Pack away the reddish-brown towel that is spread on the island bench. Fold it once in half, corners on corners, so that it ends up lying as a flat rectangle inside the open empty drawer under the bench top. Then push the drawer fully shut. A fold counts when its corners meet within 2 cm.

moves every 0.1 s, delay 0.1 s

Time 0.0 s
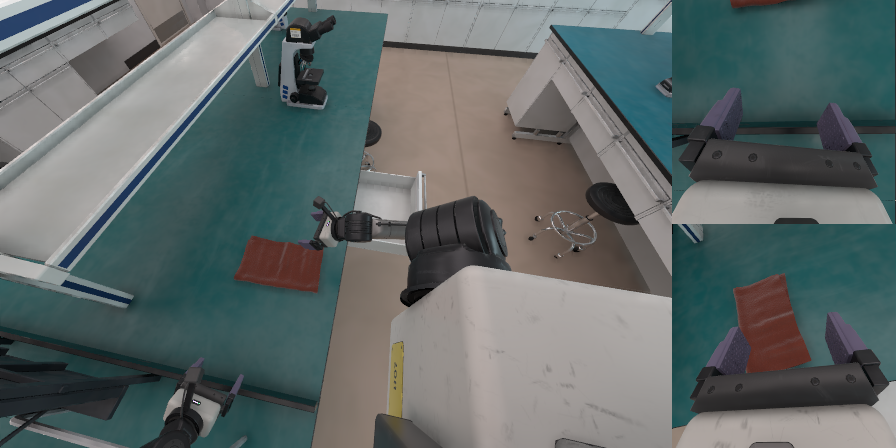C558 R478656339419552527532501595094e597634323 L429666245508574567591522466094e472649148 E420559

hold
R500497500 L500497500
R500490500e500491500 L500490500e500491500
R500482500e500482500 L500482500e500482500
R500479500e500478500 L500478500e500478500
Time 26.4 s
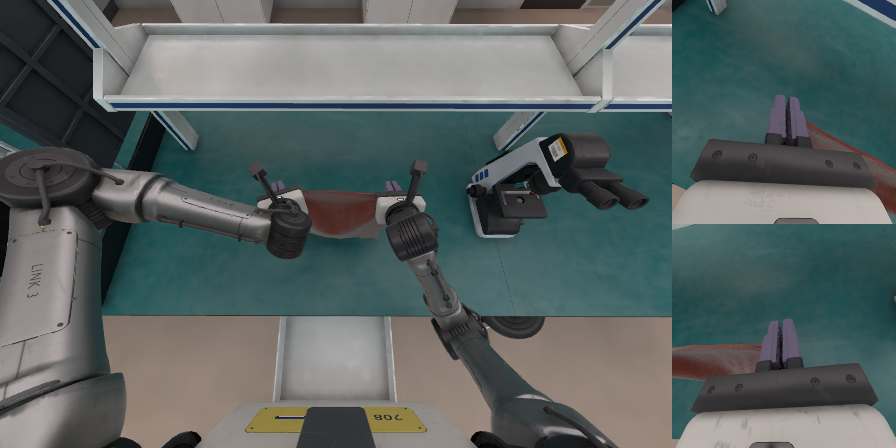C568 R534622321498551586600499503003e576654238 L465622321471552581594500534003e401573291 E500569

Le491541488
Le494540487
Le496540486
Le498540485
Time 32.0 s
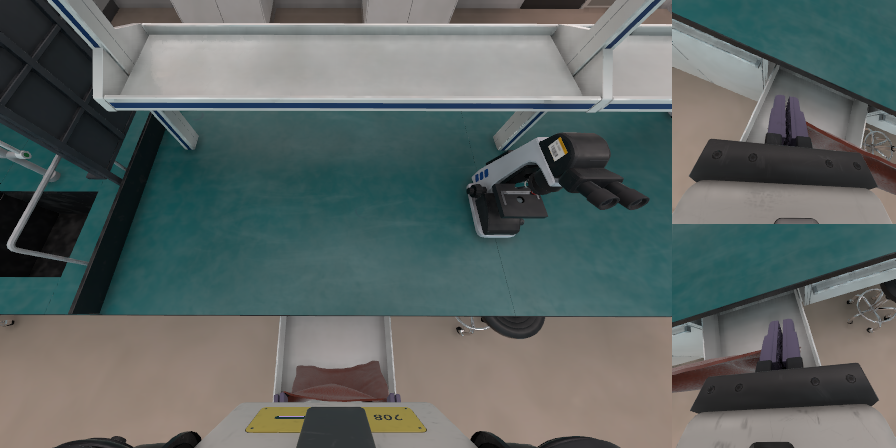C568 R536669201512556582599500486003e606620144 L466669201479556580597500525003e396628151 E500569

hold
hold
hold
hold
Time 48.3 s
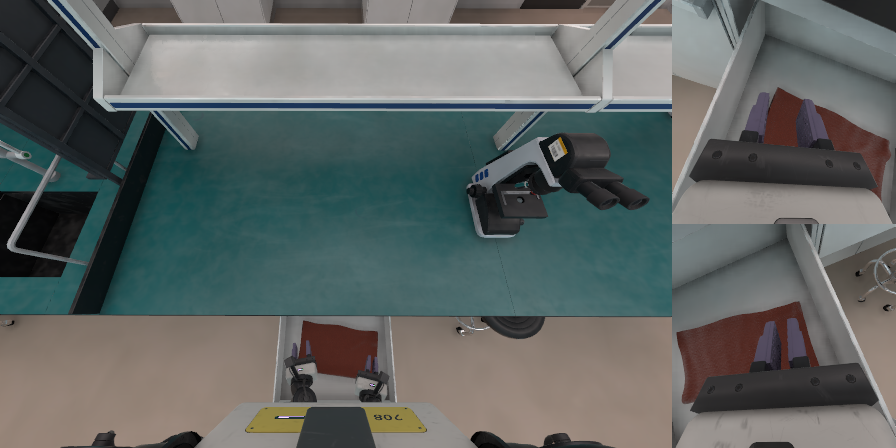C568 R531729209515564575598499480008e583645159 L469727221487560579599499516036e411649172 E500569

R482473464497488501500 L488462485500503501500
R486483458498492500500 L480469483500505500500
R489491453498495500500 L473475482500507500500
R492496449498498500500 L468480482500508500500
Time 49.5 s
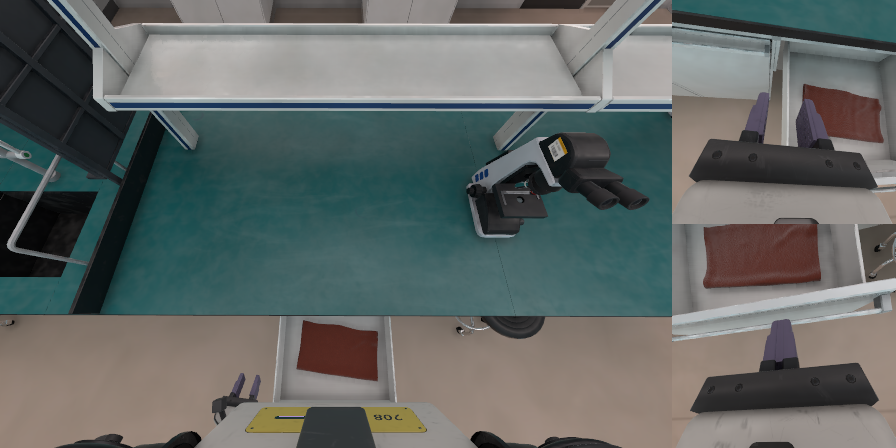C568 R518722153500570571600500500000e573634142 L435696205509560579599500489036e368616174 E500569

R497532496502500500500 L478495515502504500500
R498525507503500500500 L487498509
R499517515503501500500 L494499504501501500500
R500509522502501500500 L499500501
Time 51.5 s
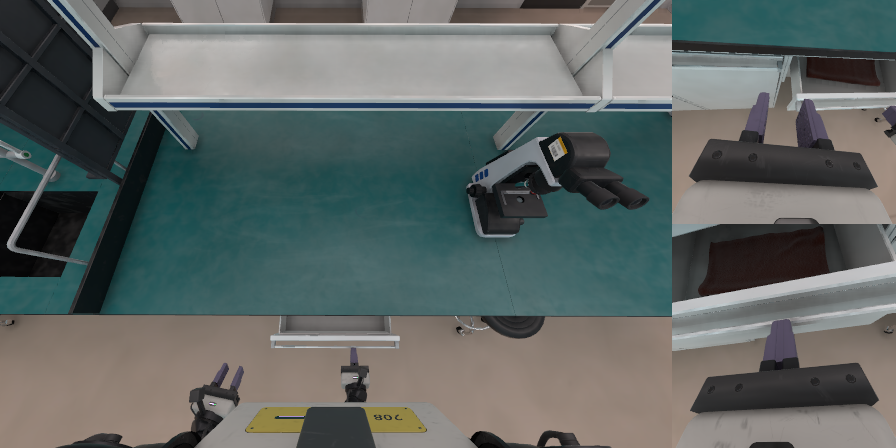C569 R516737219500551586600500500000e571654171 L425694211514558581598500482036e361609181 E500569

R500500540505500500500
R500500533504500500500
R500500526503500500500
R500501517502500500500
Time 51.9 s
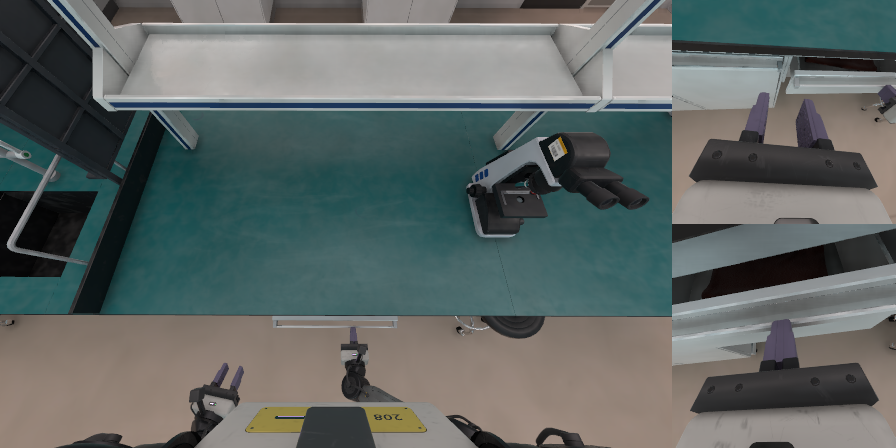C568 R516737235500546589600500500000e570656179 L425694211514557581598500482036e361609181 E500569

R500501511502500500500
hold
hold
hold
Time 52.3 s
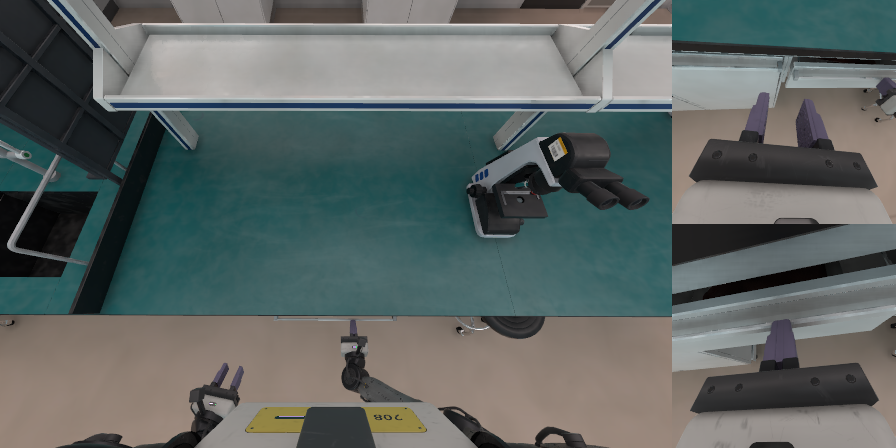C568 R516737240500543590600500500000e569657182 L425694211514557581598500482036e361609181 E500569

R500500502
R500500504
R500501507
R500501508
R500501508
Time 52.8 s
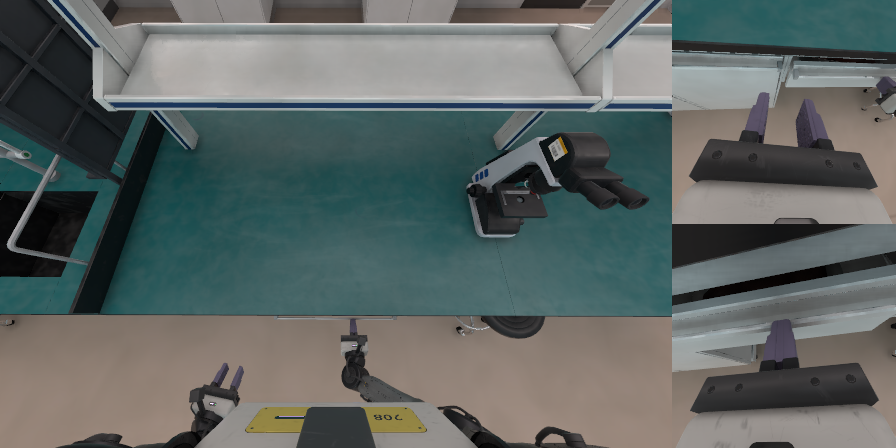C569 R516737241500543590600500500000e569657183 L425694211514558581598500482036e361609181 E500569

R500501506
R500501506
R500500507
R500501507
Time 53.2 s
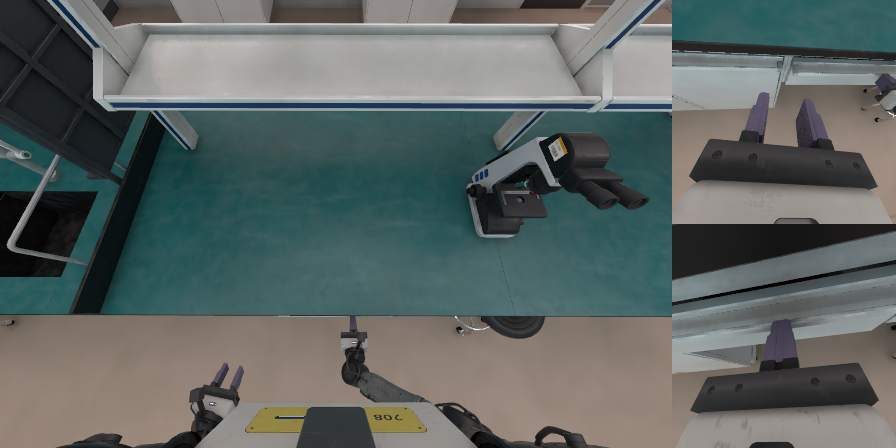C568 R516737244500543590600500500000e569658184 L425694211514558581598500482036e361609181 E500569

R500501507
R500500505
R500500505
R500500506
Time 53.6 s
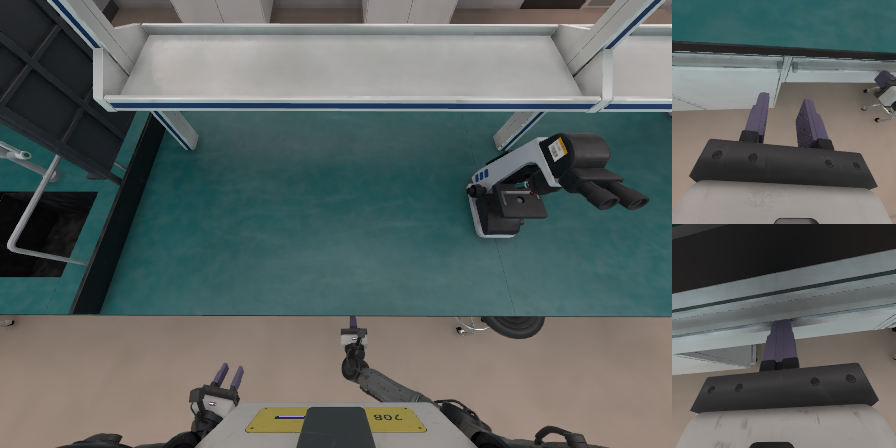C568 R516737247500543590600500500000e569658185 L425694211514557581598500482036e361609181 E500569

R500500508e501501507
R500500511
R500500502
hold
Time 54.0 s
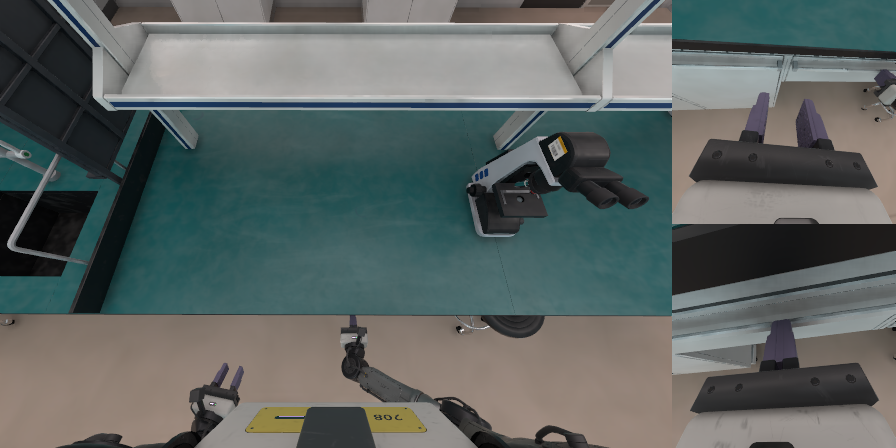C569 R516737247500544590600500500000e569658187 L425694211514558580598500482036e361609181 E500569

hold
hold
hold
hold
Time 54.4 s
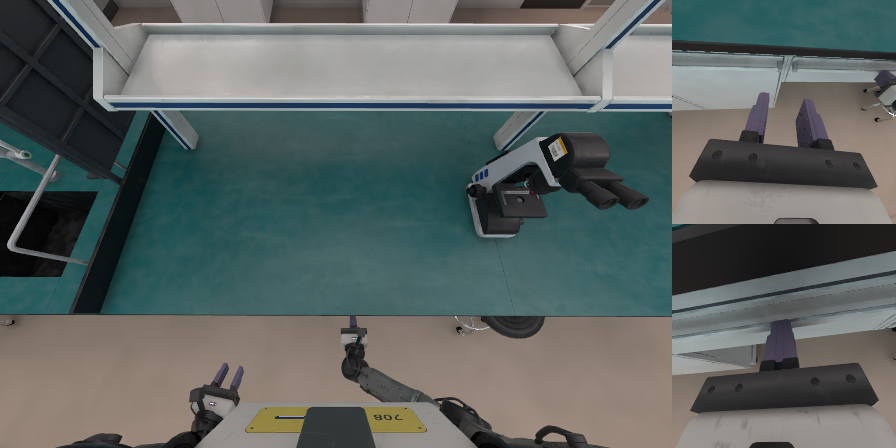C569 R516737247500543590600500500000e569658186 L425694211514558581598500482036e361609181 E500569

R499500499
R499500495500500500515
R500499486
R501498478499500500536
R502495472498500500500
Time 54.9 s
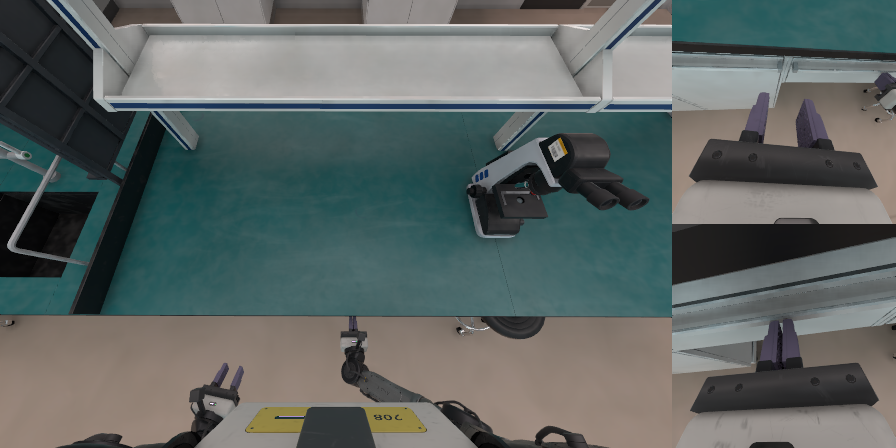C568 R516737243500544590600500500007e570658184 L425694211514557581598500482036e361609181 E500569

R503492468497500500540
R504488464495500500535
R504486462494500500500
R503486465495500500500
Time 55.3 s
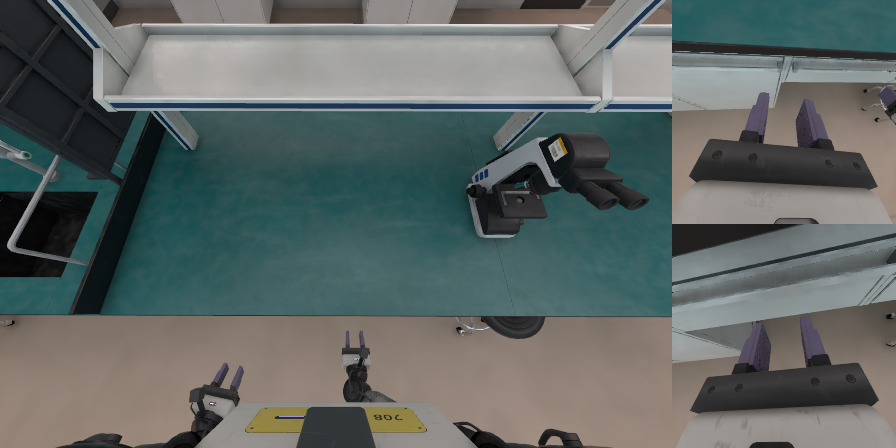C568 R517733229500549587600500500043e574655176 L425694211514557581598500482036e361609181 E500569

R503488471496501500500
R502491480497501500500
R501495487498500500500
R501498494
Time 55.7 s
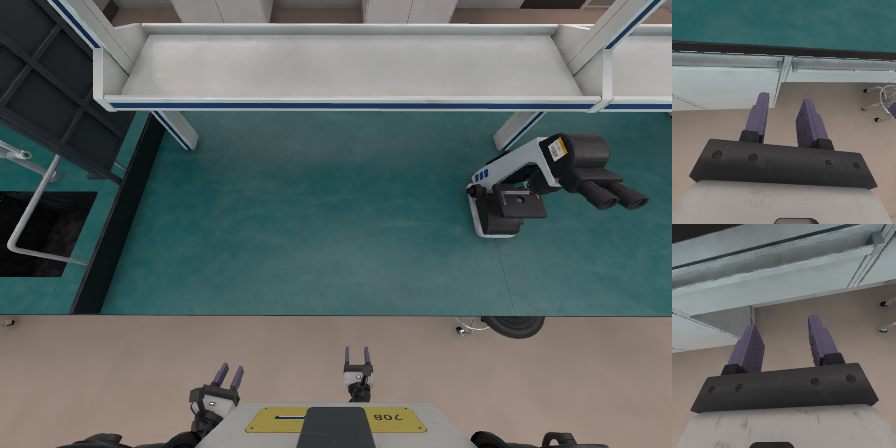C568 R518728218501554584600500499056e578650167 L425694211514557581598500482036e361609181 E500569

hold
R500500500
hold
hold
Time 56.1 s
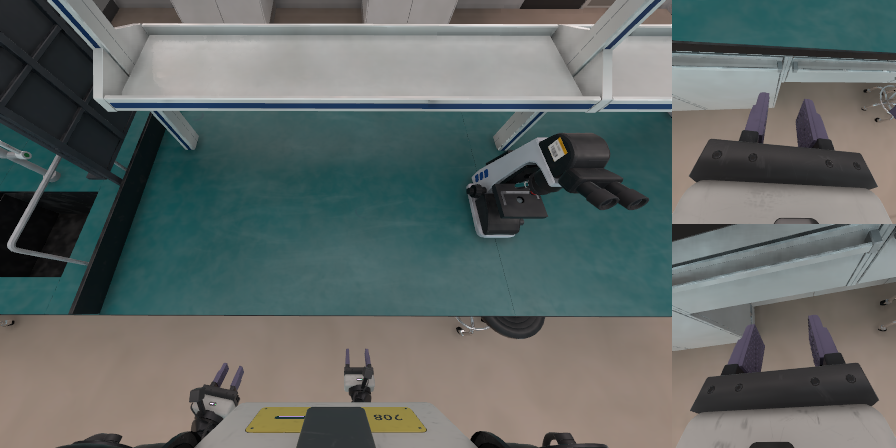C568 R519728217501554584600500499056e579650166 L425694211514557581598500482036e361609181 E500569

hold
hold
hold
hold
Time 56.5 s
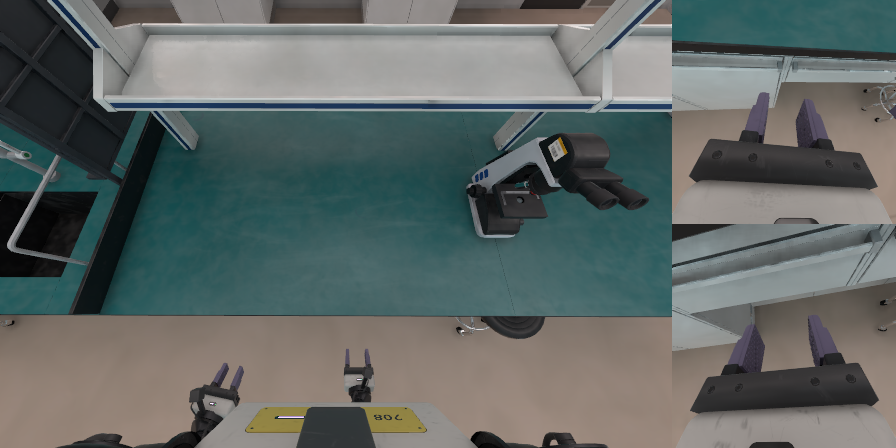C568 R518728217501554584600500499056e579650166 L425694211514557581598500482036e361609181 E500569

done
